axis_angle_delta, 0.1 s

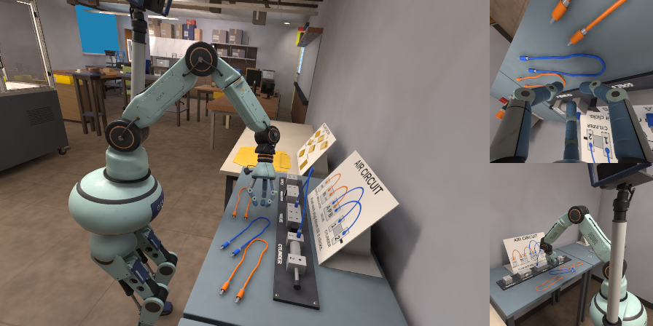R 484 -110 94, -2 -49 -87, 97 19 -13, 31, tips 0 -23 147, 20 12 146, -20 12 146. Base. Camera 351 -835 572, 7 91 -41, 99 -3 10

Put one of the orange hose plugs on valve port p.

position: -1.9 1.8 -0.7; rotation: -0.15 0.67 0.72 9.7; gripper: 3.1; thumb: 0.0 0.0 0.0; index: 0.0 0.0 0.0; middle: 0.0 0.0 0.0
